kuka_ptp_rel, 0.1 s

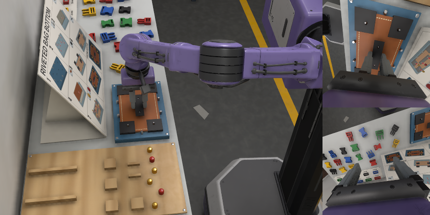R joints 141 12 12 71 7 -86 32, 598 -266 1104, 0 0 -100, 0 100 0, 94. L joints 105 18 56 85 88 74 131, 531 70 892, 0 0 -100, 100 7 0, 25. Torso joints 771. Base. Camera 510 1043 1848, -3 -70 -71, -100 4 1

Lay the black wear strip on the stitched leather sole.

R: PTP_REL {A1 -0.04, A2 -0.01, A3 0.00, A4 -0.05, A5 0.01, A6 -0.02, A7 0.00}
L: PTP_REL {A1 -0.17, A2 -0.05, A3 -0.04, A4 -0.08, A5 -0.05, A6 -0.14, A7 0.06}
L: GRIP(0.0)
